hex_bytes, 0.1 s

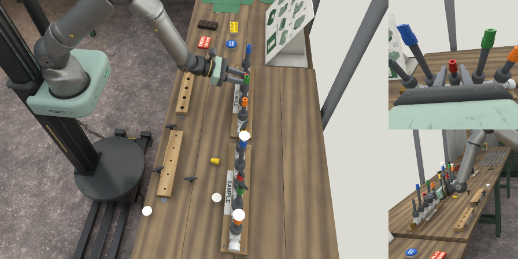R 142 827 826, 95 29 -13, -14 0 -99, 32. Camera 959, -4 81 58, 100 5 0

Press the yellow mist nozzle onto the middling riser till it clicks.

8188307827FC7E57F3B5B
